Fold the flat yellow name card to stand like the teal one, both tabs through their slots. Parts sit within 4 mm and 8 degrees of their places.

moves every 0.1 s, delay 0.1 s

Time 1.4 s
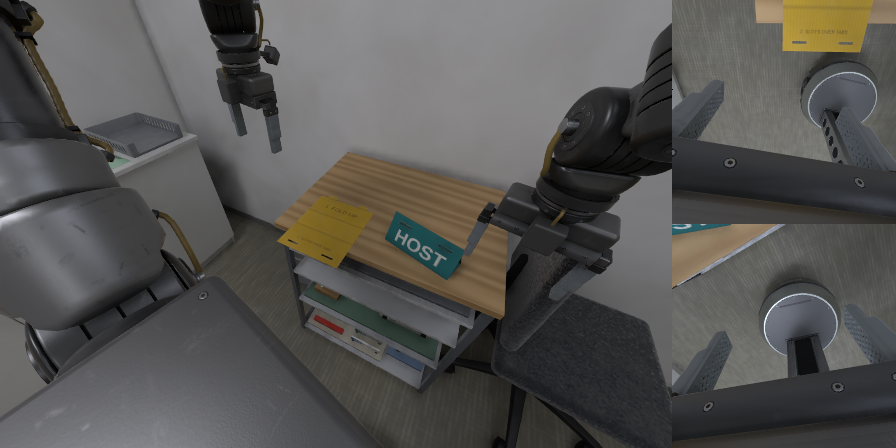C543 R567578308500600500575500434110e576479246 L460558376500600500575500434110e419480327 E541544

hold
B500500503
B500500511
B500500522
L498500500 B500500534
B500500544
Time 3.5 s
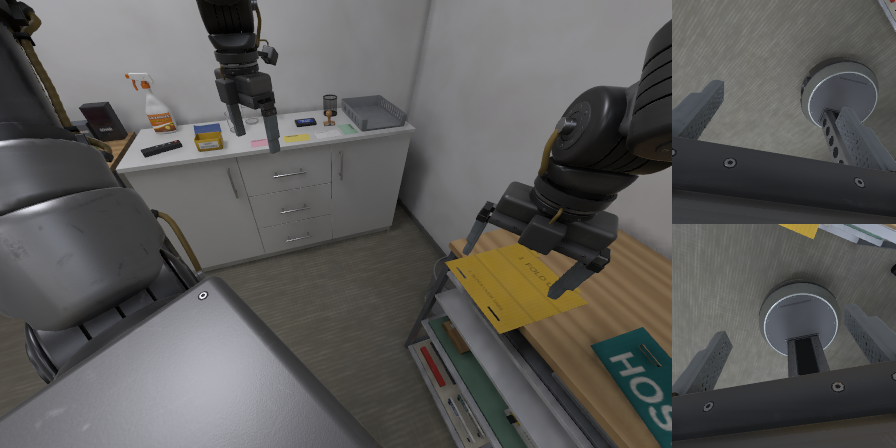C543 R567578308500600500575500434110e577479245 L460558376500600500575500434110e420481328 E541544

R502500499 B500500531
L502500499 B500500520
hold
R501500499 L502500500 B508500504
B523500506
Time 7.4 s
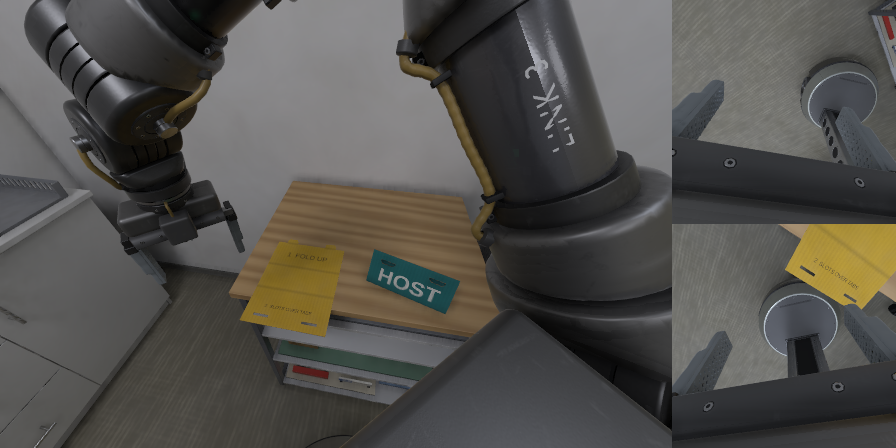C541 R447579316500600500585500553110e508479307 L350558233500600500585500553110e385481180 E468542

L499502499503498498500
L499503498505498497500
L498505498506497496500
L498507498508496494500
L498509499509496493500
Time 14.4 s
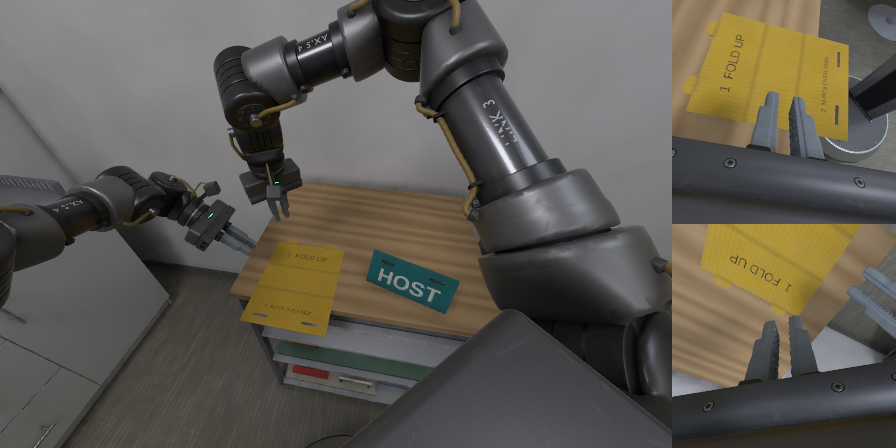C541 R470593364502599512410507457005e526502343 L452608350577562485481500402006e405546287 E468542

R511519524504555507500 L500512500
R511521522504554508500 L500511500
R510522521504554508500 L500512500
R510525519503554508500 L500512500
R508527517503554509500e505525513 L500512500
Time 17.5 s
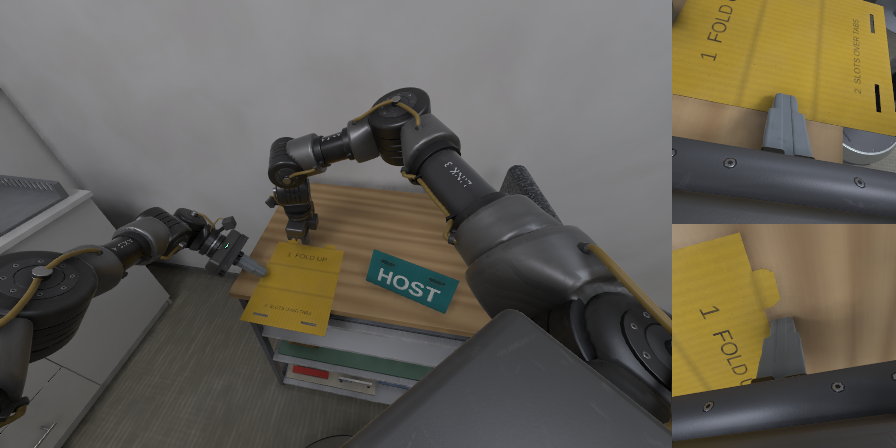C541 R478633382503598517519482597000e530539360 L454631351578561485481501402000e411564290 E468542

hold
R499502499 L501507500
R499502497
R498502495
R498502495
R498501496
R498500497
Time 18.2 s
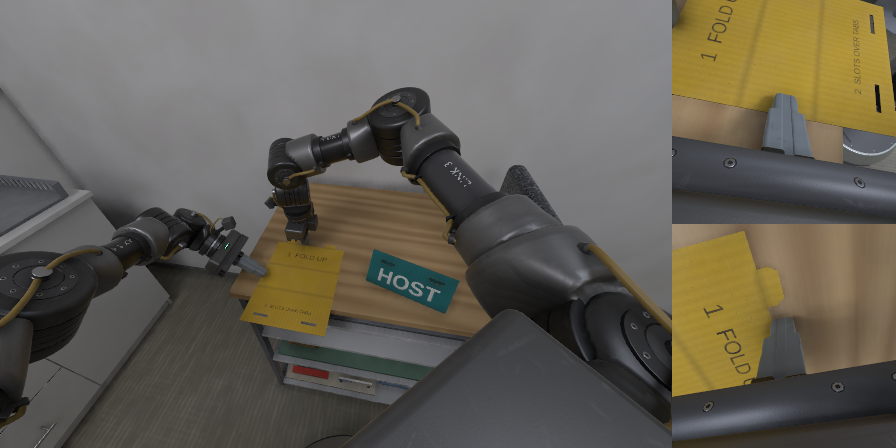C541 R478633380504598518519482596000e530539360 L454631351578561485481501402000e411565289 E468542

R498498498
R498495498
R498493498
R498491498
R497489497496500501500
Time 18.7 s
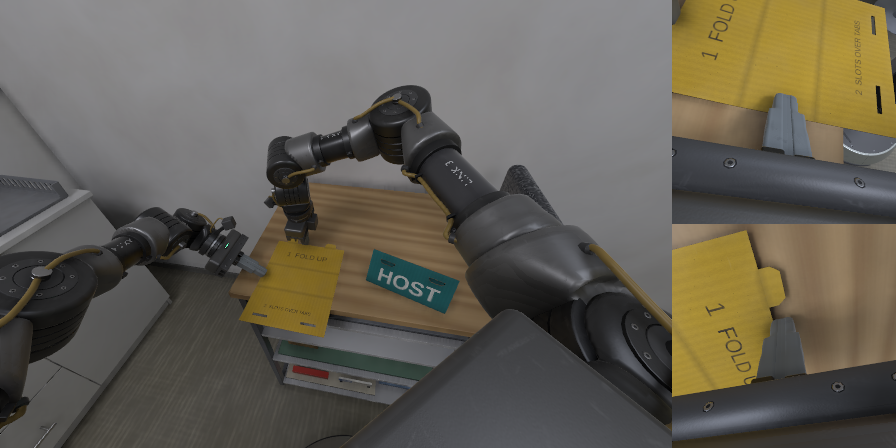C541 R478632380504598518519482596000e530538360 L454631351578561485481501402000e411565289 E468542

R497486496493500502500
R496484494491500502500 L500508499
R496482492490500503500 L500509499
R495481489490500502500e505489499 L500511499
R495482487491500502500e503484497 L500512499
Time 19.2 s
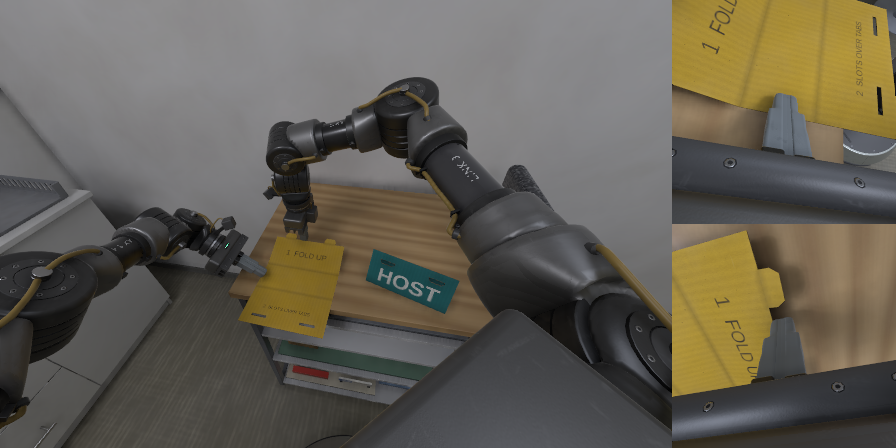C541 R478625378502600508520491598000e532535360 L454631351578561485481501402000e411565289 E468542

R494484484492499502500e501482496
R494487482493500502500e502486497
R493492478e501491498
R493498477498497501510
R496500480499483501509
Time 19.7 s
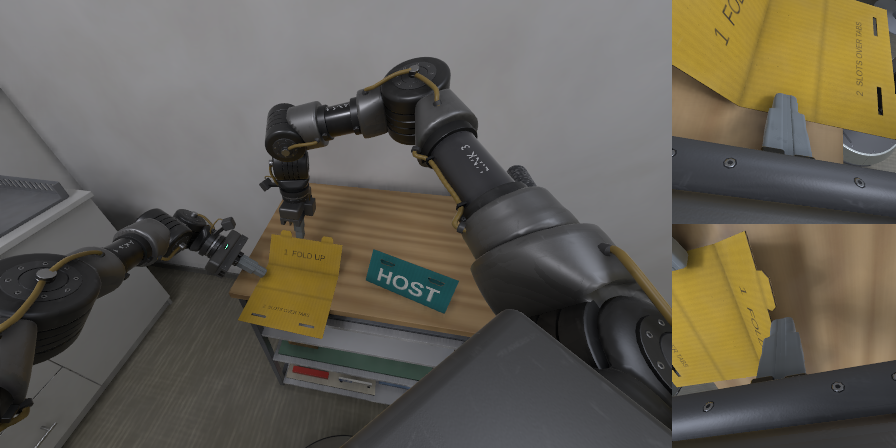C541 R476617371499600498520502598000e533528359 L454632351578560485481501402000e412566290 E468542

R501499487499467501530
R505498492500453501500
R507498495502446500540e504485496
R507498494503443500533e503483495
R505498490502442500540e501483494
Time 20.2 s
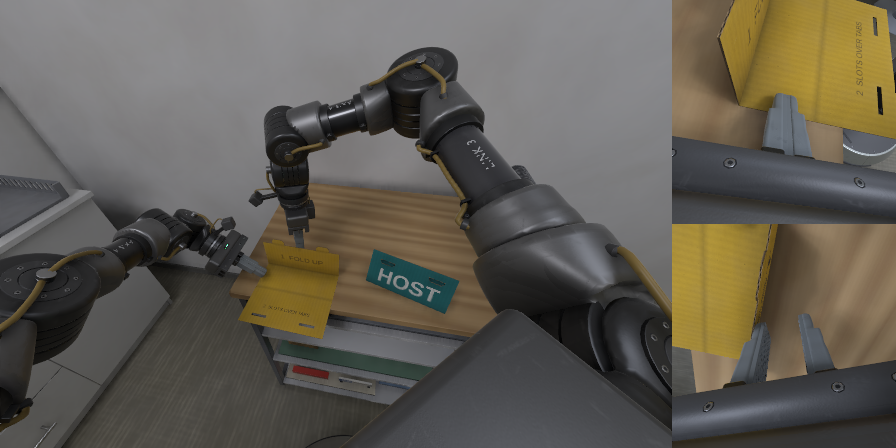C541 R477616364499600498466502594036e534525358 L454631351578560485481501402000e412566290 E468542

R502497486502445499531
R500497484502449499540
R498498484502458499526
R497498486502468499500
R497499491501482499500
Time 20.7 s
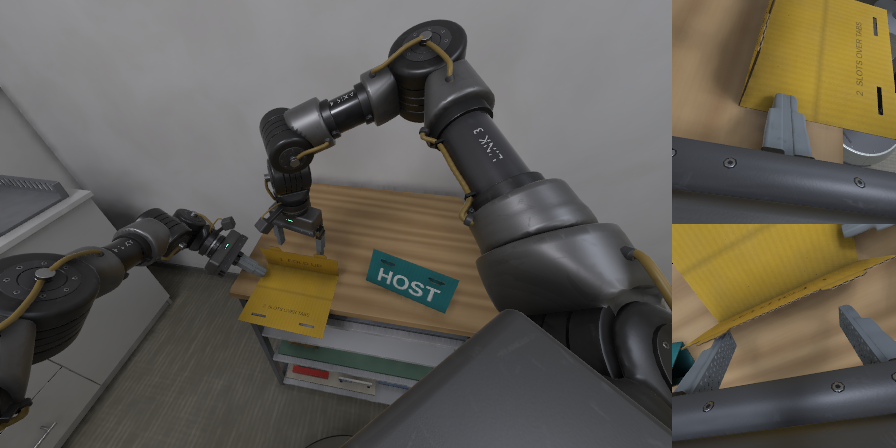C541 R479614357500600502406499535106e534518355 L454631351578560485481501402000e412565290 E468542

hold
hold
hold
hold
hold
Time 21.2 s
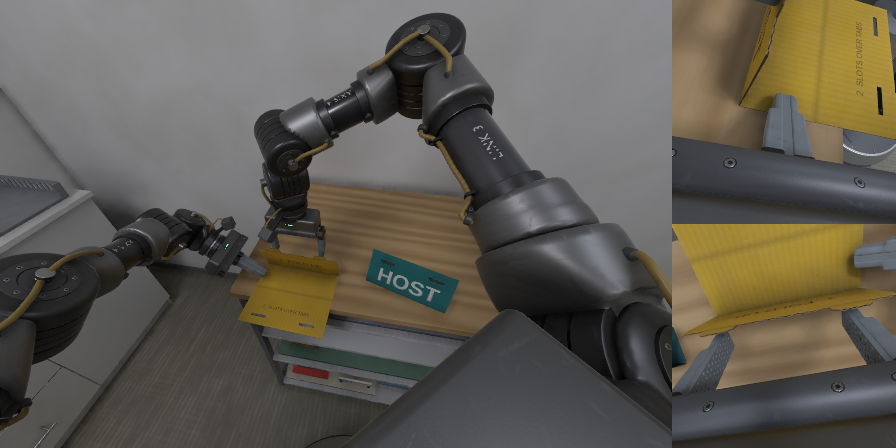C541 R478614354501600504402500520106e532517354 L454631351578560485481501402000e412565290 E468542

R499502503
R498503503
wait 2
R499501502
hold
R499501501
R498499494506501498500
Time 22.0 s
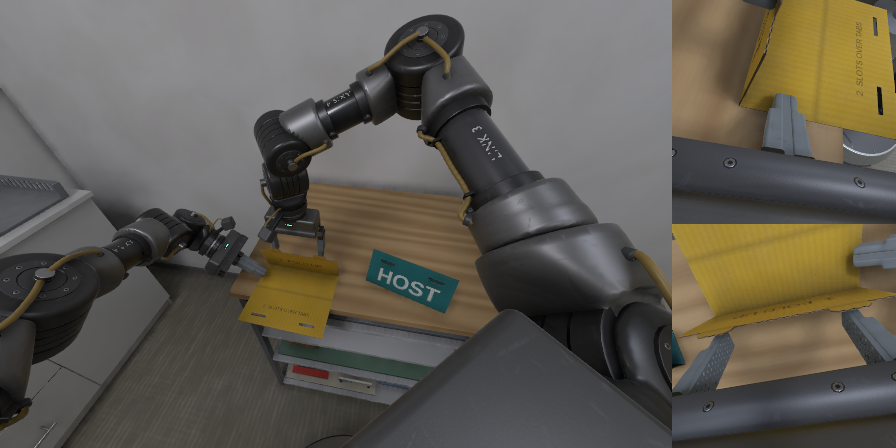C541 R478614355501600504402500520106e532517355 L454631351578560485481501402000e412565290 E468542

R496497485513502497500
R493499476520502496500e458483478
R492503473523501495500e443486470
R493509474523500494500
R494513479521500495500
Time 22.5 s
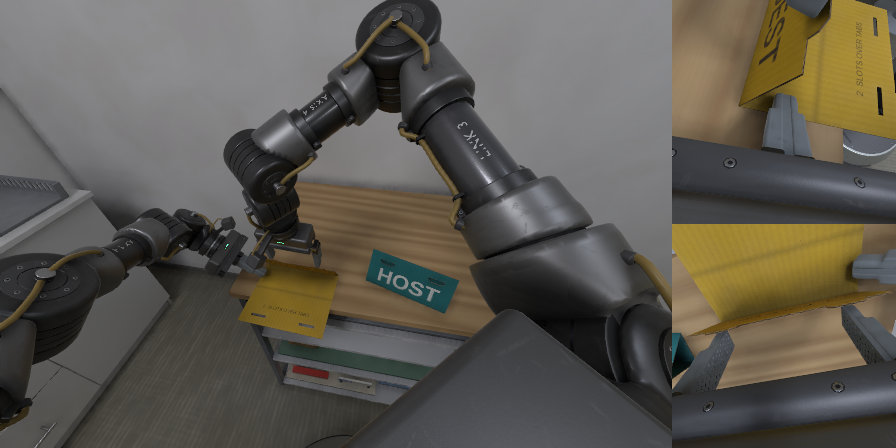C541 R476614347505596526402500522106e518512348 L454631351578560485481501402000e412565290 E468542

R496514485518500496500e440505460
R497512490516500496500e447502458
R498509495514500496500e456504461
R498509498512500497500e465511470
R500509502508500498500
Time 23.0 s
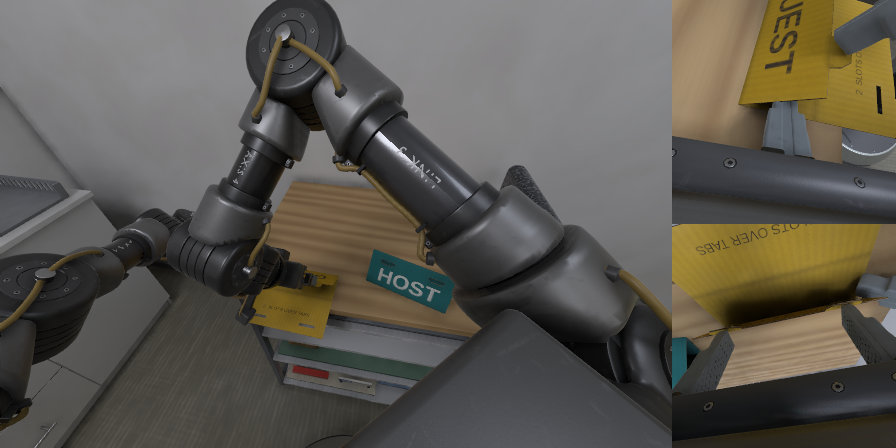C541 R474619339512583554402500522106e491513329 L454631351578560485481501402000e412565290 E468542

R501510505504500499500
R501508506
R501506505
hold
R500503504
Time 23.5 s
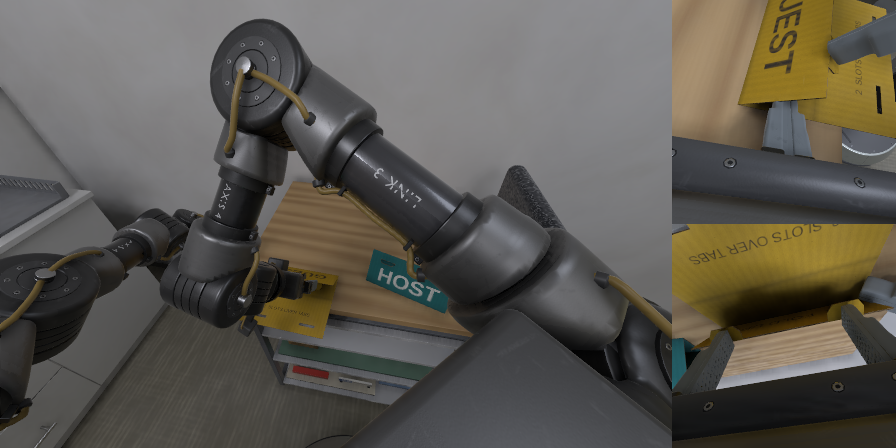C541 R475621339513579560402500522106e485517325 L454631351578560485481501402000e412566290 E468542

L502512501
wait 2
R500500502 L502510501
R499496498498500500460 L502508501
R498485492492500501460 L502507500
R496476485484502504460
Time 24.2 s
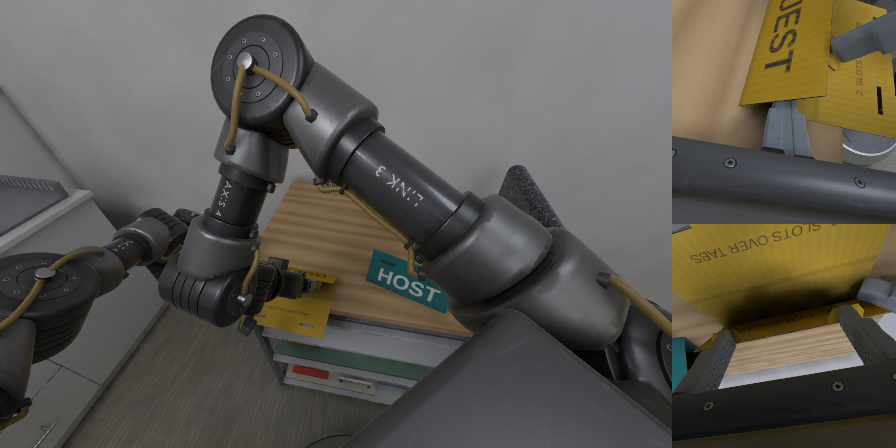C541 R474620338513579559402500522095e486516324 L454631351578560485481501402000e412565289 E468542

R494472480474514513460
R491478475467529520460 L501507500
R486492472472542522460e551500539
R482508470481550518460e519515523
R478522468488555513460e493526511
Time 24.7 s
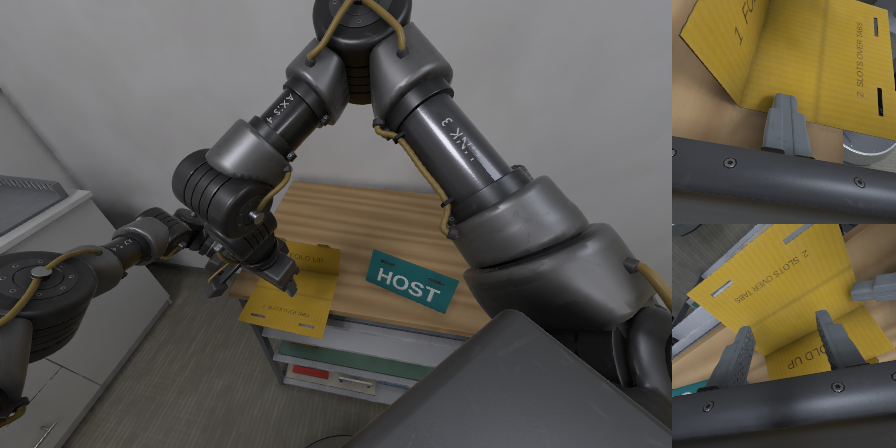C541 R470611327504598520420492559053e508507339 L454631351578561485481500402000e411564289 E468542

R475529469490557509460e484534509
R477535474491557507469e482541509
R480537481492554505500e484542508
R486534489494544504500e489537507
R490528494496533502500
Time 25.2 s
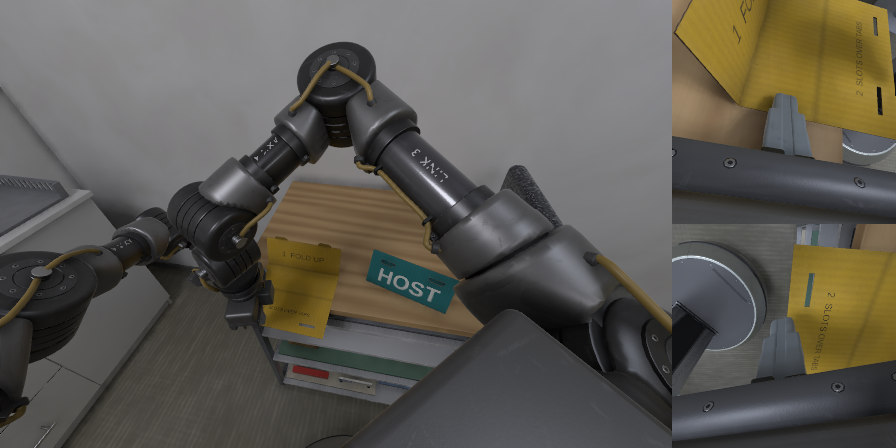C541 R461624315501600504491497600000e503523343 L454631351578561485481501402000e411565289 E468542

R495520499499518501500
R498515501
R500509502500501500500
R500507502
hold
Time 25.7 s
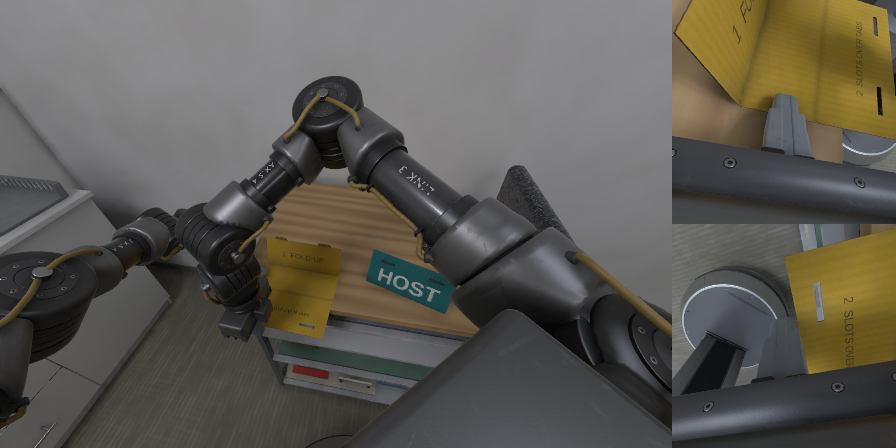C541 R459634313500600500522500598000e500533345 L454631351578561485481501402000e411565289 E468542

R500502501
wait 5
R500500500
hold
hold
hold
R500502504
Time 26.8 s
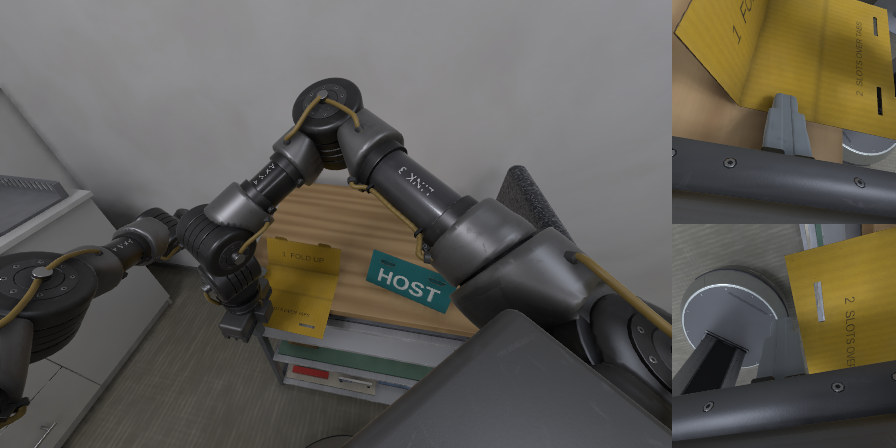C541 R459634313500600500522500598000e500533345 L454631351578561485481501402000e411565289 E468542

R500502506
R501502507
R500501505
R500499504
R500498504
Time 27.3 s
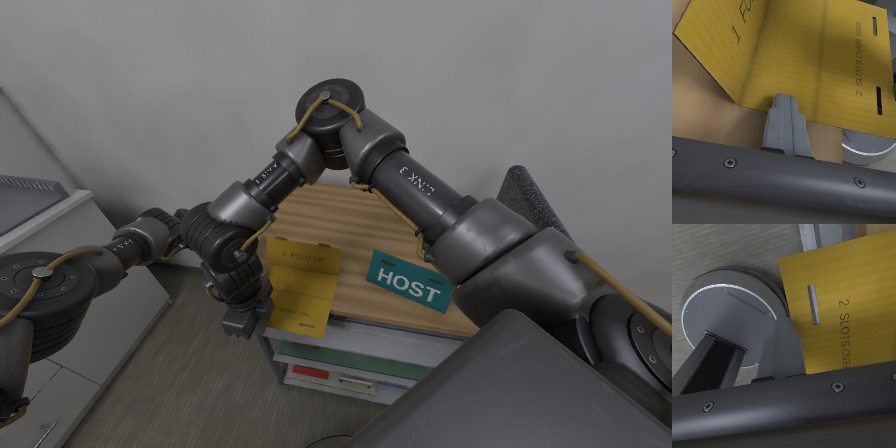C541 R459635315500600500522500598000e501534346 L454631351578561485481501402000e411565290 E468542

R500496503
R500496503
R500494504
R500492504
R500489505503500500500
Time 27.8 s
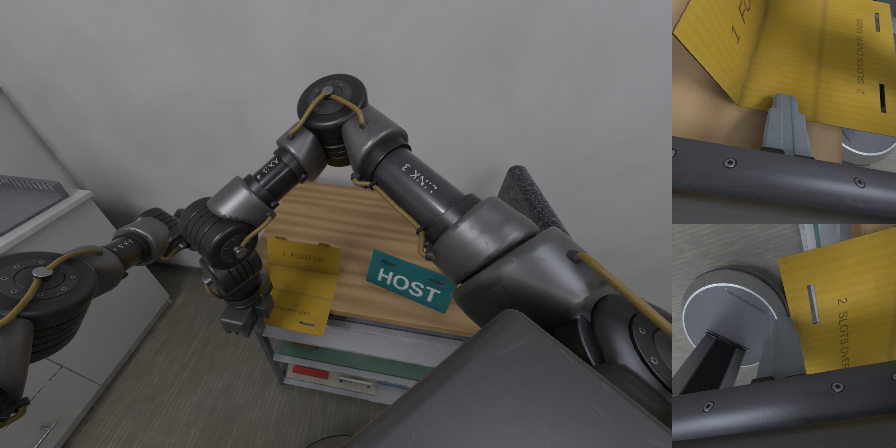C541 R459632315500600500522500598000e502532346 L454631351578561485481501402000e412565290 E468542

R500486506507500499500
R501483508511500498500 L501509500
R501481510514500497500 L500510500
R502481514516501497500e482473474 L500511500
R503482518517500496500e482475473 L500512500
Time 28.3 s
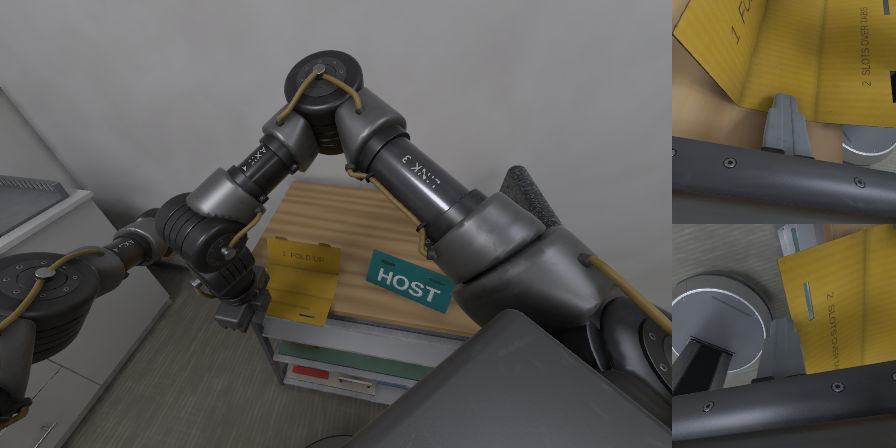C541 R460625318503599514521486597000e499525342 L454632351578561485481501402000e412565290 E468542

R506484524514500497500 L501513500
R509487528509500498540
R515486527504500499540
R519483523501500499540
R522484520499500500540
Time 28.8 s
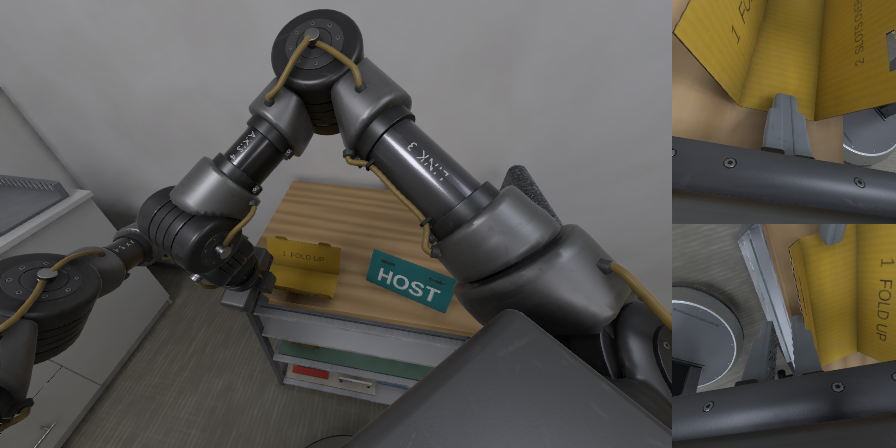C541 R464616327506595530521469593023e497516336 L454631351578560485480501402000e412566290 E468542

R522487523498500500540
R521492528497500500540
R518496532495500501540
R514499534494501501536e537500520
R511501535492501501500e537503519
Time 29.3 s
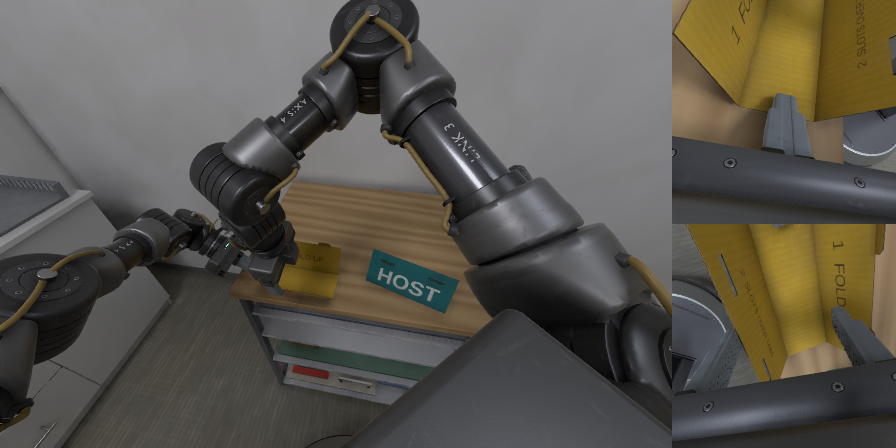C541 R474611339505597526521474594095e513512345 L454631351578560485481501402000e412566290 E468542

R508502534490500502500
R506503532488500503500
R504502522491500502500
R501502511495500501500
hold
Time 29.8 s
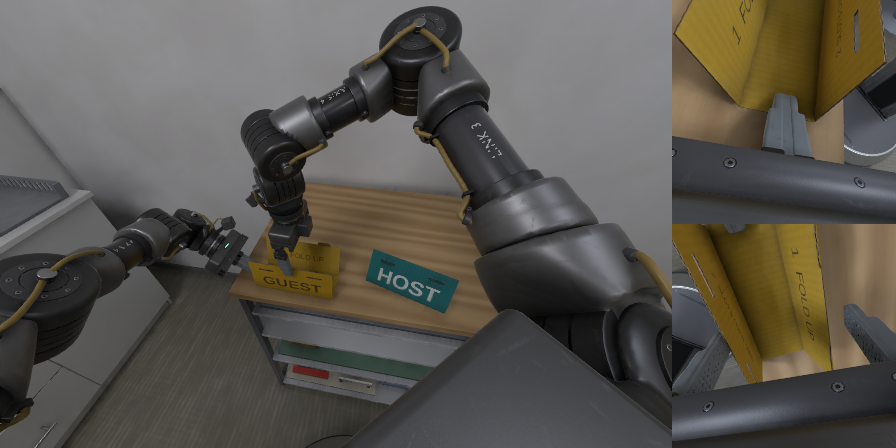C541 R477611352502599510522489597110e529515353 L454631351578560485481501402000e411566290 E468542

hold
R499501502
hold
hold
R499502503
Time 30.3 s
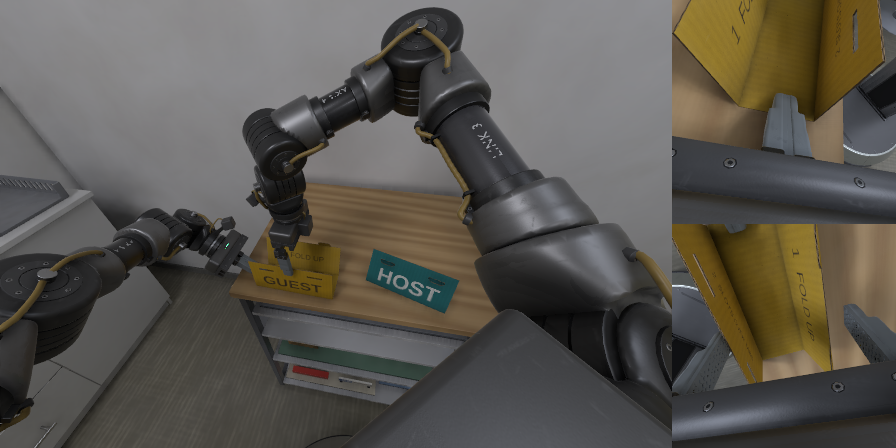C541 R477611352502599510522490597110e530515353 L454631351578560485481501402000e412566290 E468542

hold
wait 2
R499510504492499502500
R499517504486499503491
R499516501
R498509494497499501472
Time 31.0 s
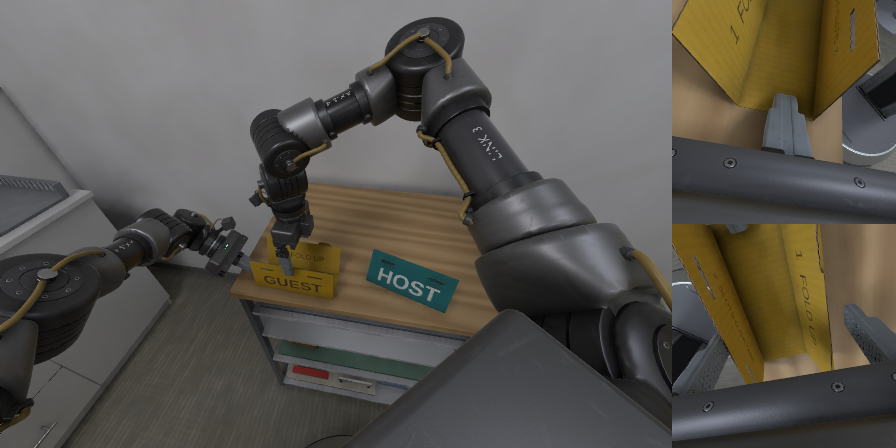C541 R478614353500600502521498598110e533519356 L454631351578560485481501402000e412566290 E468542

R496503488502499500500
R495502485502500499460
R496502487
R497503490500500499490
R498504491500500500490
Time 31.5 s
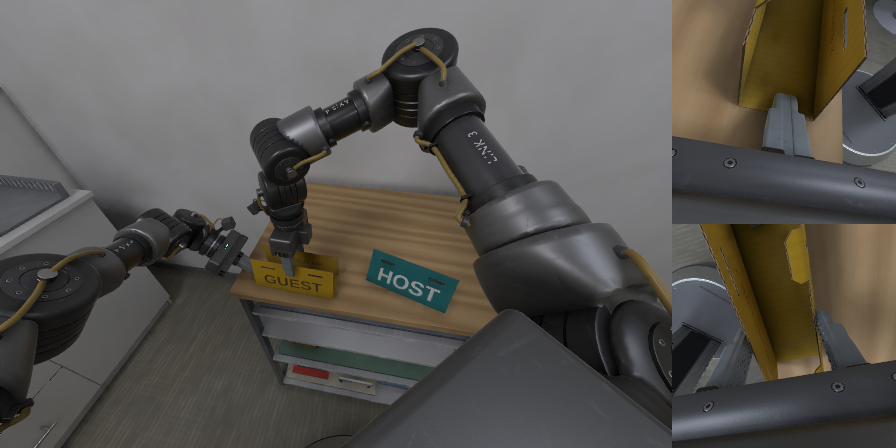C541 R476616347500600500521500598055e531520356 L454631351578560485481501402000e412566290 E468542

R497504491500500500490
R497503493500500500490
R498503497500500500482
hold
R500503503499500500500
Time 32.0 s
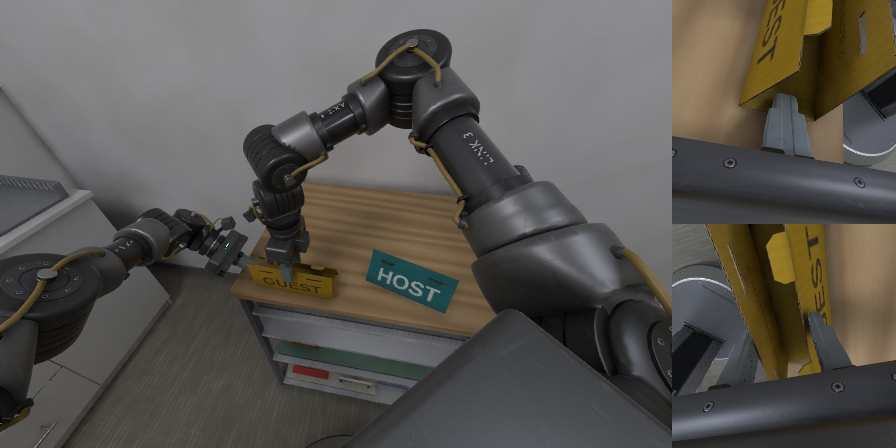C541 R475617342500600501521499598047e529521355 L454631351578560485481501402000e412566290 E468542

hold
hold
R499502503
hold
hold
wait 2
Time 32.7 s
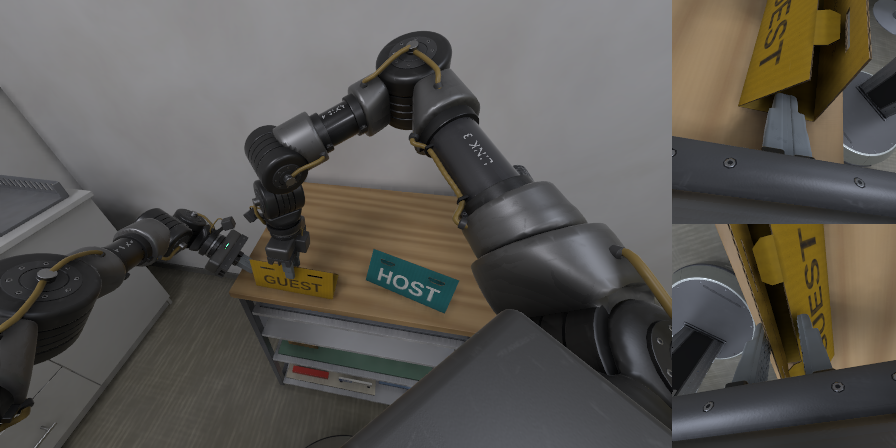C541 R475617343500600500521500598027e529521356 L454631351578560485481501402000e412566290 E468542

hold
hold
hold
R498502502
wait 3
R500503502
R500504503
R501505504
R501506505e499500500
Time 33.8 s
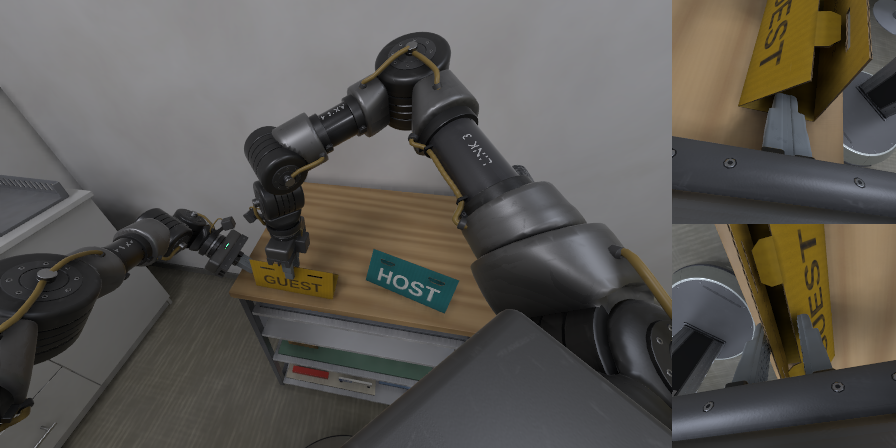C541 R475618343500600500521500598027e529521356 L454631351578560485481501402000e412566290 E468542

R500507506
R500506506
R500506506
R500507506
R500507506
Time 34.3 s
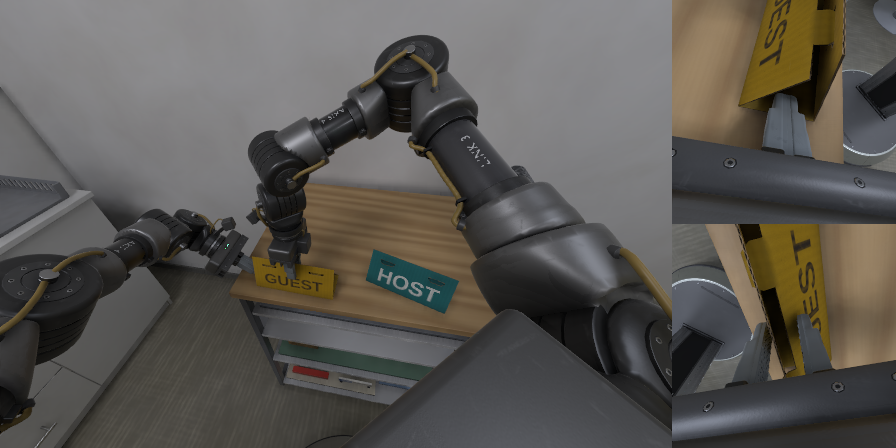C541 R476620344500600500521500598027e529522356 L454632351578560485481501402000e412566290 E468542

R500507505
R500505504
hold
R500504503500500500497
R500504503500500500496
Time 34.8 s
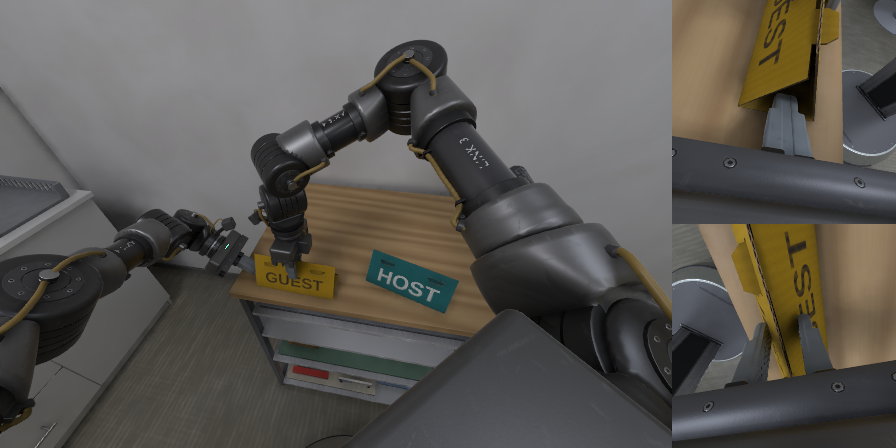C541 R476622346500600500521500598027e529524357 L454632351578560485481501402000e412566290 E468542

R500503503500500499509
R499503502
hold
hold
hold
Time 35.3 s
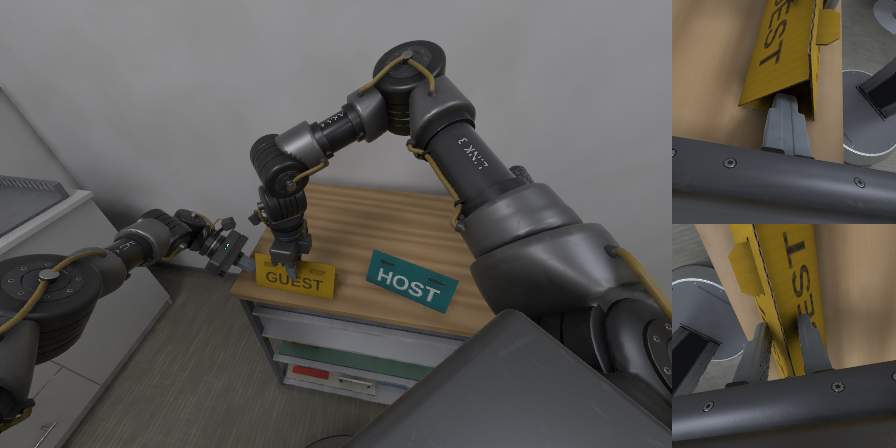C541 R476622346500600500520500598027e529524357 L454632351578560485481501402000e412566290 E468542

R499501502500500500514 L501506499
R499499502500500500534 L500500499499501502500
R499496502 L497497500
R499492500500500500526 L493496502
R500484497 L485493502
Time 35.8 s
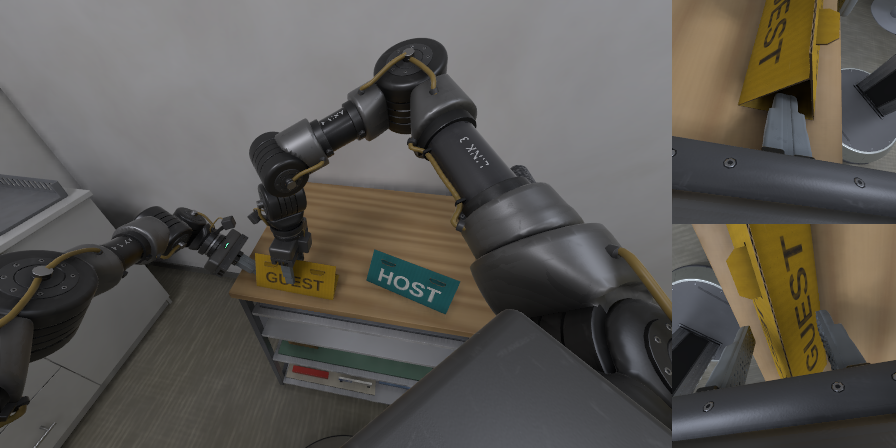C541 R476621345500600500521500598067e530523355 L454631350578561484480500402000e412564289 E468542

R499476495500500500524 L478491502501500501515
R498465493 L471483499
R498457490500500500512e506469488 L469474495500500500540
R498450487e506465484 L469463489
R497449485e506466483 L473454485500500500540
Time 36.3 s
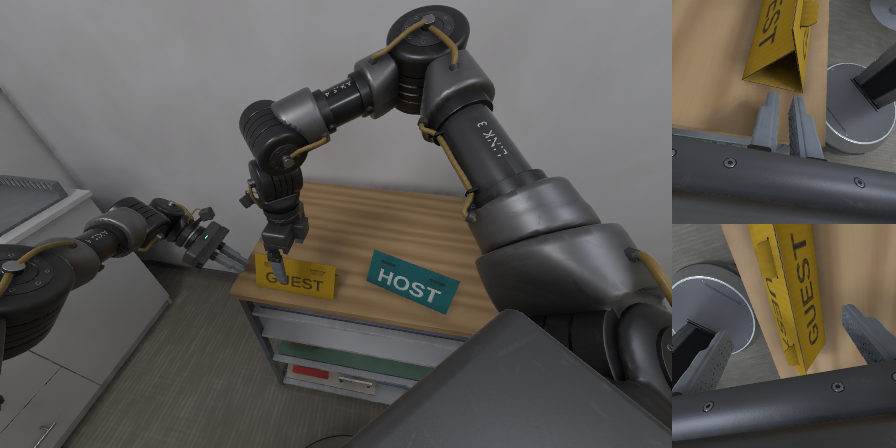C541 R476606343500600500521500598106e532514352 L442623350577562484480500402019e408560288 E468542

R497453485e504471484 L476448484500500500534
R497460487e503475485 L481449486
R499471490e502481488 L486458489
R499481493 L491469493
R500491497 L496483497
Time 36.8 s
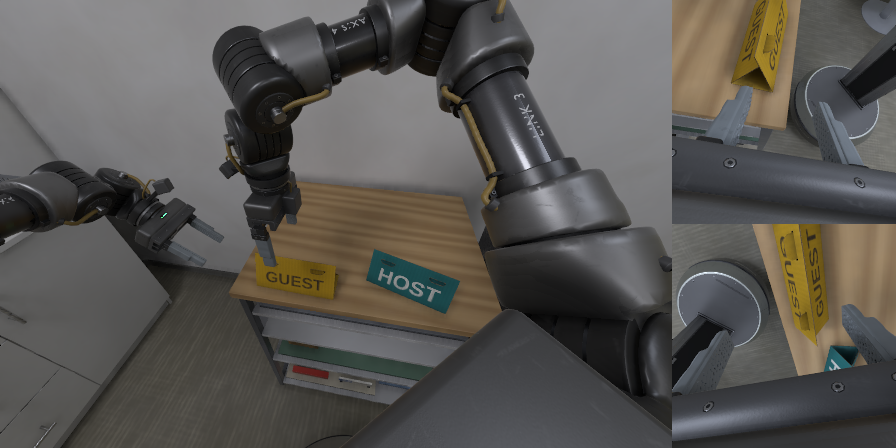C541 R474586337500600501521499598106e534500345 L432601344577562485480500402060e394541281 E468542

L499494499
hold
R500501500
hold
hold
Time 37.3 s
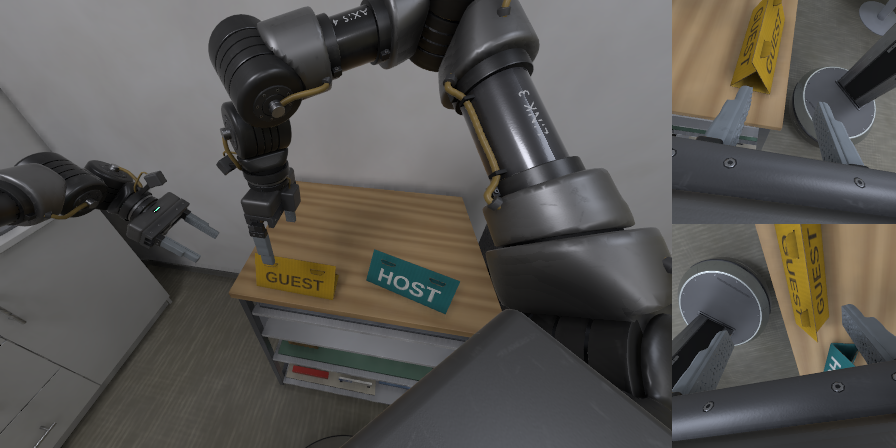C541 R474585336500600500521500598106e534499344 L432598343577562484480500402060e393537279 E468542

hold
R500500498
R501499497 L500500500
hold
hold
hold
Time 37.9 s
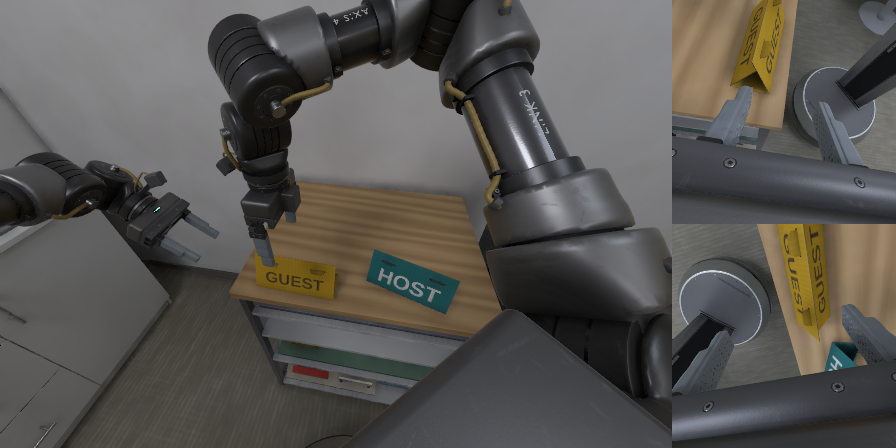C541 R475585335500600500521500598106e534499344 L432598343577562484480500402060e393538279 E468542

hold
hold
hold
hold
hold
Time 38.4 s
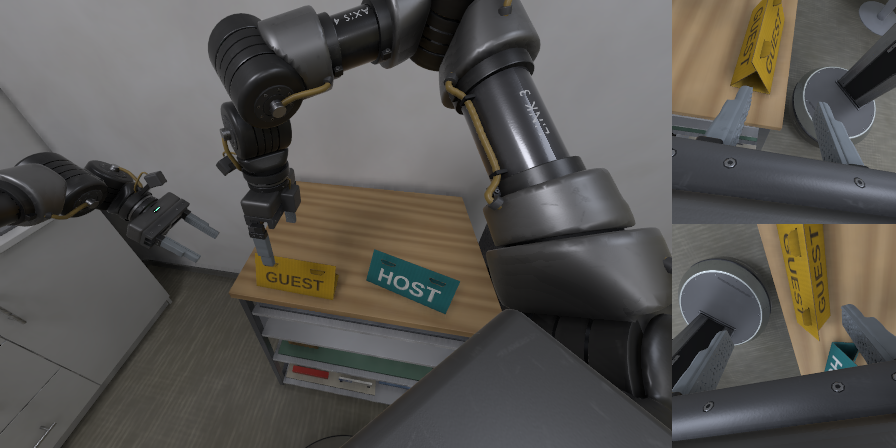C541 R475585335500600500521500598106e534499344 L432598343577562484480500402060e393538279 E468542

hold
hold
hold
hold
hold
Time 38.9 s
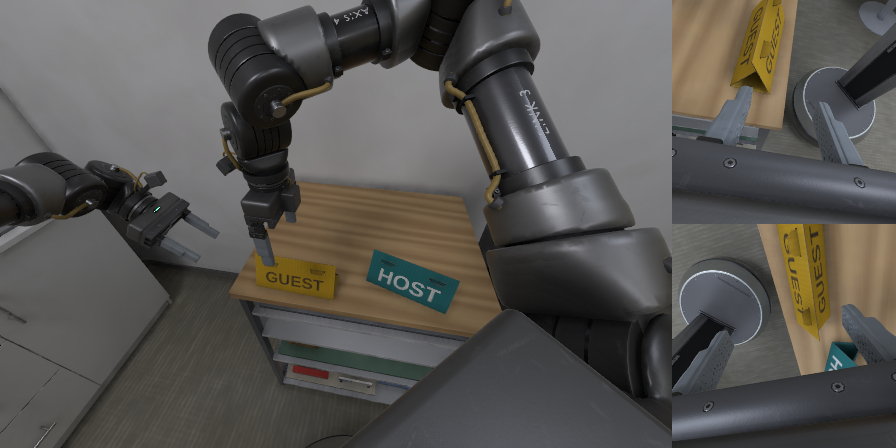C541 R475585335500600500521500598106e534499344 L432598343577562484480500402060e393538279 E468542

done
